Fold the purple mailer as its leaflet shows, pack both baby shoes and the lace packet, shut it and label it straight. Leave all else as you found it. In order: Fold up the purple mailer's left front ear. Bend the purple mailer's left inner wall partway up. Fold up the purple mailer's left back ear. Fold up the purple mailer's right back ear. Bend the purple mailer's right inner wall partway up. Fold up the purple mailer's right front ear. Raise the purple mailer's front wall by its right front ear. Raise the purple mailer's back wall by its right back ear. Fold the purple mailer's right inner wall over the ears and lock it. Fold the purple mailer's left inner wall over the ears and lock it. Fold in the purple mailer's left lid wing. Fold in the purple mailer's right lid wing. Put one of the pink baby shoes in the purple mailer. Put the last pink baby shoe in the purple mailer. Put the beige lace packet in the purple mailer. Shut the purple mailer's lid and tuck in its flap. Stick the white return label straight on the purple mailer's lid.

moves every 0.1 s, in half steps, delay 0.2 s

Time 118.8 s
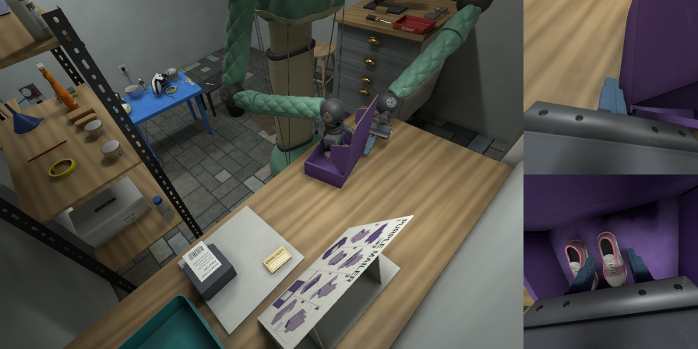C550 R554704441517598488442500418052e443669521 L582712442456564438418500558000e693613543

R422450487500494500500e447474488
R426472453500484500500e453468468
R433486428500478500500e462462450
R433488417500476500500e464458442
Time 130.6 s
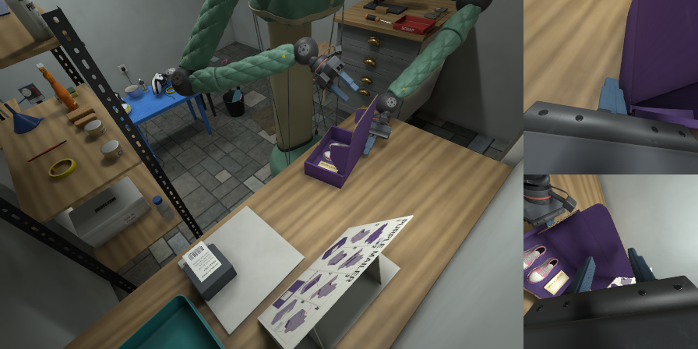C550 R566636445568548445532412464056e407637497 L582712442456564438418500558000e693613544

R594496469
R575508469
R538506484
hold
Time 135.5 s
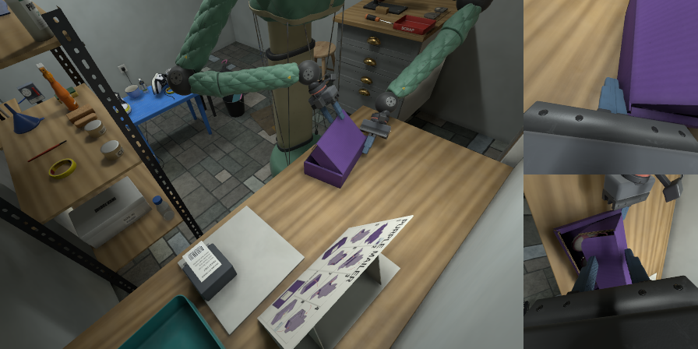C550 R553680461553576462561435456046e398632502 L582711443455564438419500558000e693612544

R488546512483500475500
R492534510489500486500
R497520507498500498500
R499508504509500513500
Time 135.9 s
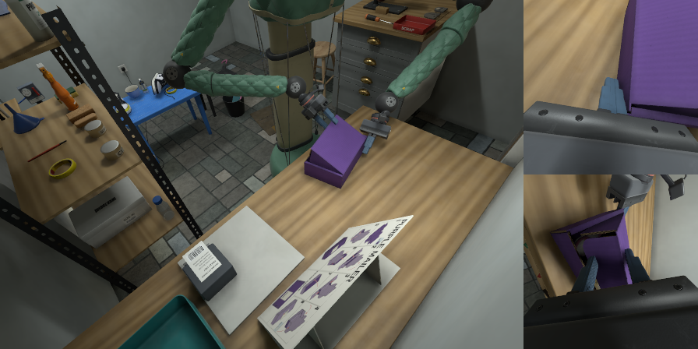C550 R550689463565559453548420465046e393635517 L582711443455564438419500558000e693612543

R497506505517500525500
R495506505520500531500
R491508508522500530500
R492514510519500525500
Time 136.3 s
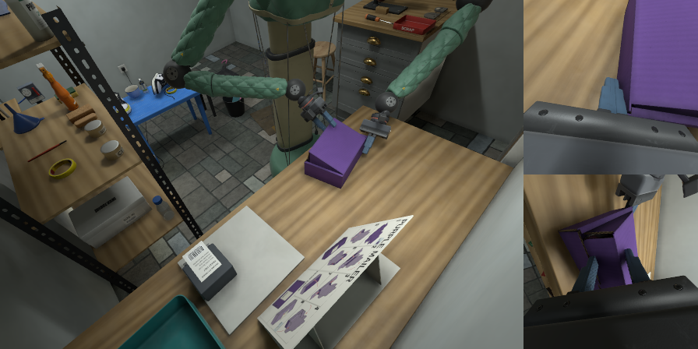C550 R549691464556572459558431458046e395633508 L582711443455564438419499558000e693612543

R492522510514500520500
R494530509
R495534507
R497534505500500502500
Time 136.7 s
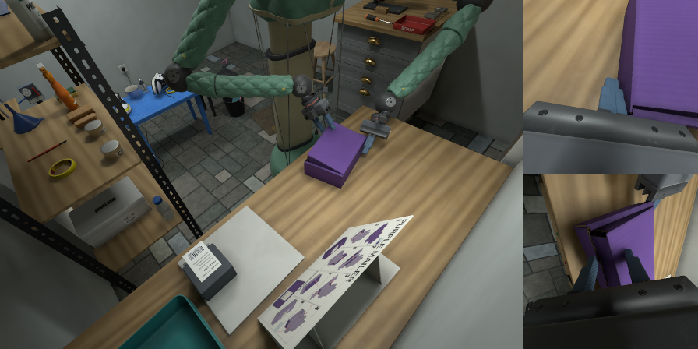C550 R547695465546582467567443451046e399633502 L581711443455564438419500558000e693612544

R501528504
R501516504
hold
hold
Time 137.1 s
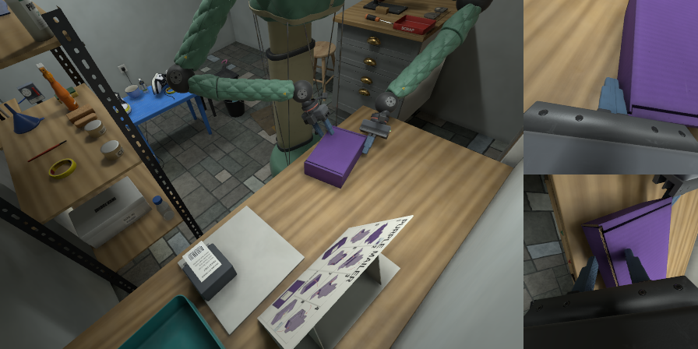C550 R547702466545583467567444451046e399635504 L582711443455564438419500558000e693612544

hold
hold
L499496504
hold
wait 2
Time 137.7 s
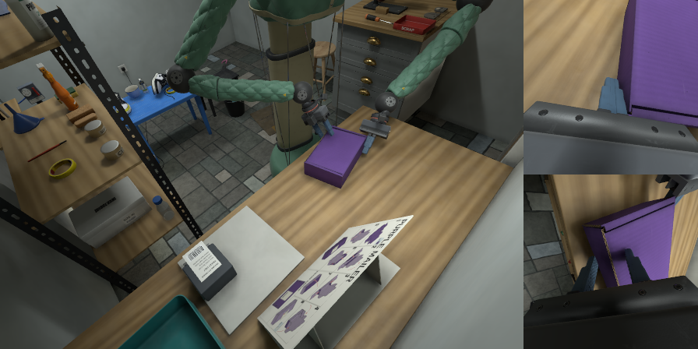C550 R547702466545583467567444451046e399634504 L581711444455564438419500558000e693612544

R495480507
R487456507
R476428494
R465412476
R449428459500504498500
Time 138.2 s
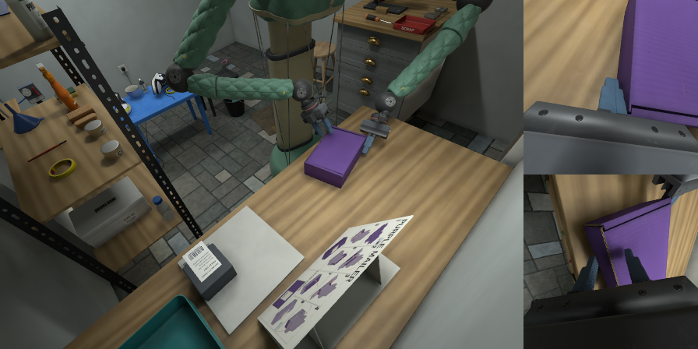C550 R545697466545583467567444451046e396630502 L581711444455564438419500558000e693612544

R436456445497510496500
R426478433495516495500
R421488428495518495500
R416492427495518495500
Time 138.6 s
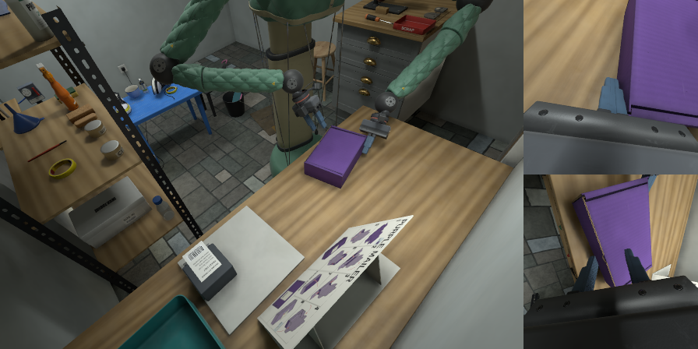C550 R533684457545582464564443449046e385614500 L581711444455564438419500558000e693612544

R418492426493518493500
R419494428493520493500
R418492426493520493500
R421492428493518495500
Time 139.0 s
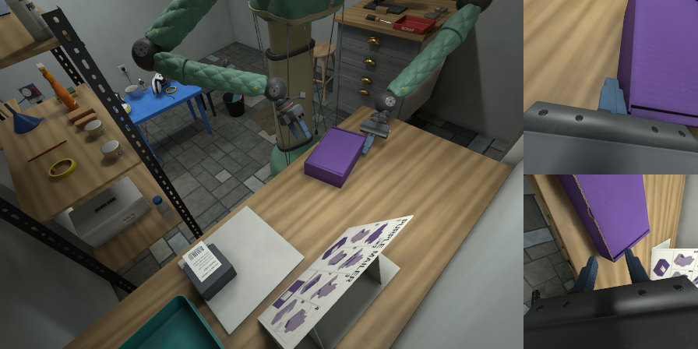C550 R515683440543578455554438443046e376599501 L581711444455564438419500558000e693612544

R416492427491518496500
R416492427489518494500
R416490425489520494500
R419492428489520494500
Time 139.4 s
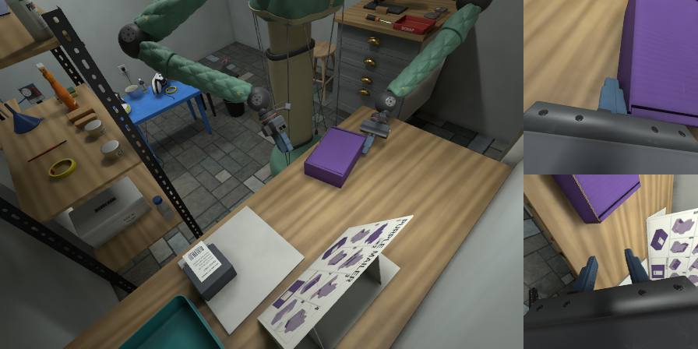C550 R497682424540574445543432440046e370588503 L581711444455564438419500558000e693612544

R416492427489518494500e491492514
R416492425486518492500e491500518
R416490427484520493500
R417490429485520495500
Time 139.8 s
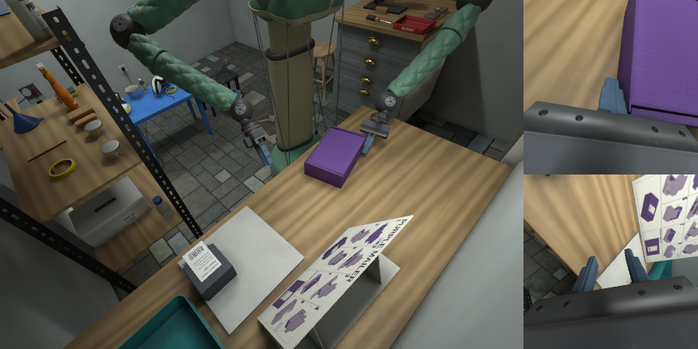C550 R480681408535567434531426441046e367583506 L581711444455564438419500558000e693612544

R417492429485520495500
R416490427483518495500
R417492429483518495500
R416492427480520494500
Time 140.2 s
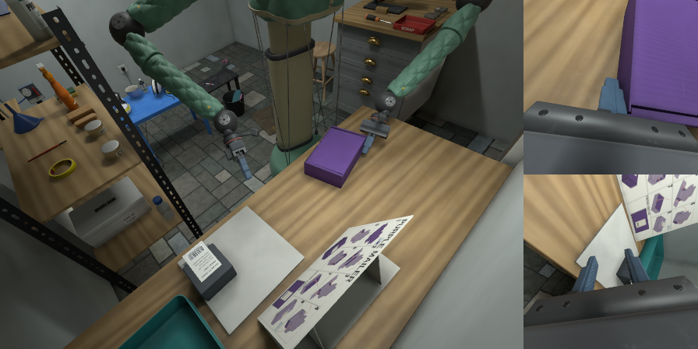C550 R462680392528558423520418446046e366586511 L581711444455564438419500558000e693612544

R416492427480520494500
R417492429481520496500
R418488426479520498500
R418490426477520498500
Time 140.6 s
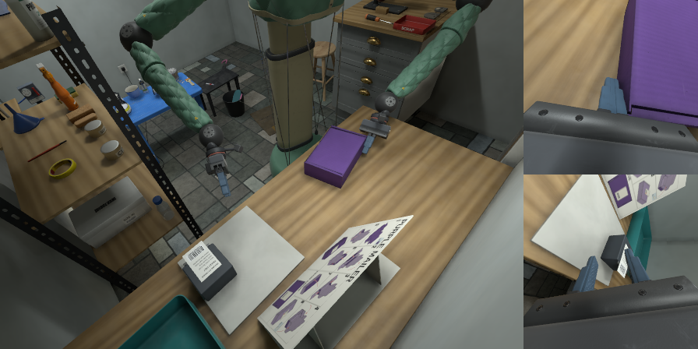C550 R443679376519546413510411455046e368600519 L581711444455564438419500558000e693612544

R423494427477518498500
R437514437481516498500
R455540446487512498500
R480570459
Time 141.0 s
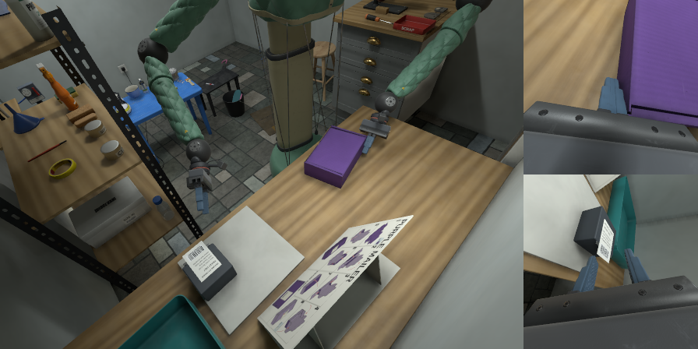C550 R426678360508532406503405468046e379621524 L581711444455564438419500558000e693612544

R499582472496502501500
R508558488
R508518498
hold
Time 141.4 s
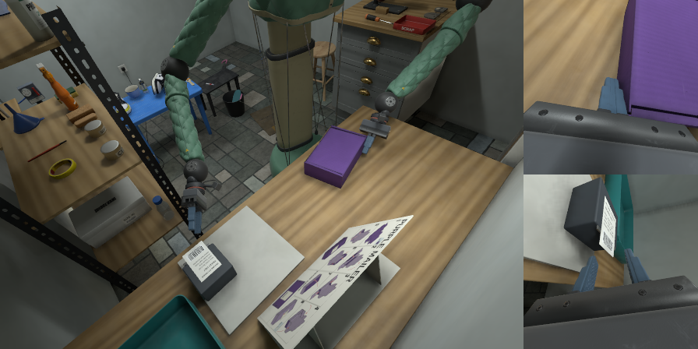C550 R421694352504528404501404472046e394640523 L581711444455564438419500558000e693612544

hold
hold
hold
R502496502
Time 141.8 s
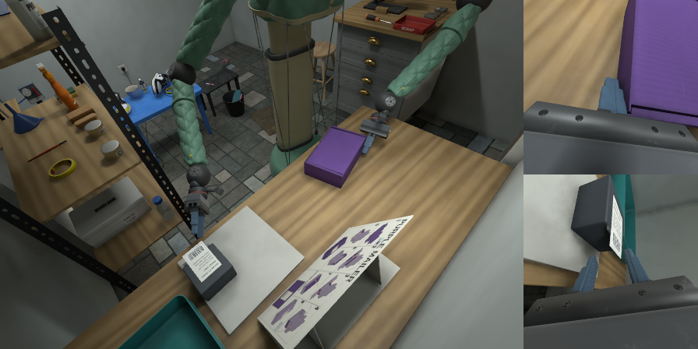C550 R421694352504528404501404472046e395640523 L581711444455564438419500558000e693612544

R504494501
R503492504
hold
hold
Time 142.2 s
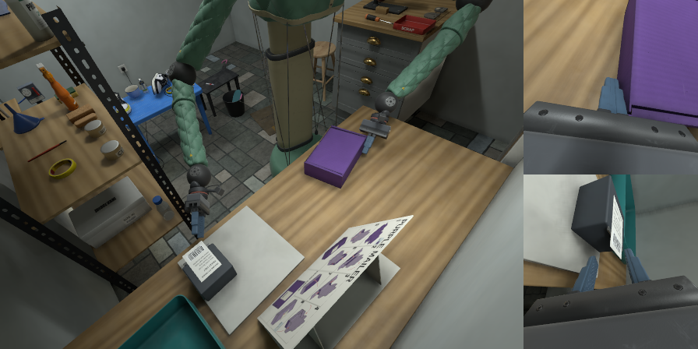C550 R422694351504528404501404472046e395640523 L581711444455564438419500558000e693612544

hold
R503496475500500500496
R505496450
R504494448
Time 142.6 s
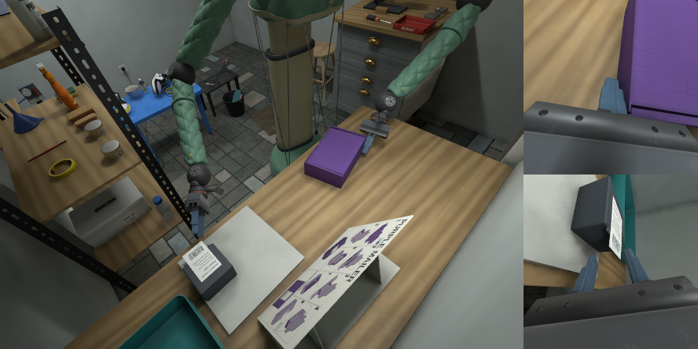C550 R422694351504528404501404472046e395640521 L581711444455564438419500558000e693612544

R502498469500500500496
R502496487
hold
hold
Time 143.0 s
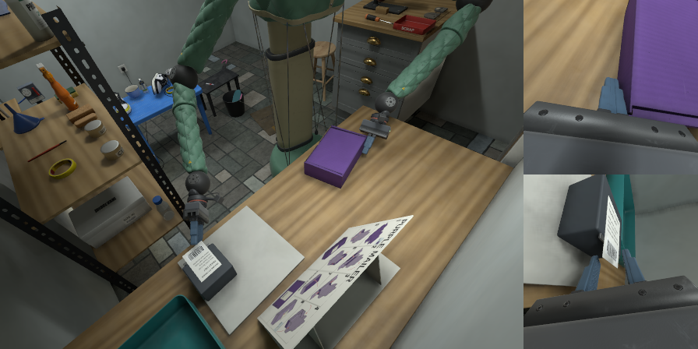C550 R422694341504528404501404472038e399640514 L581711443455564438419499558000e693612544

hold
R500496502500500500462
hold
hold
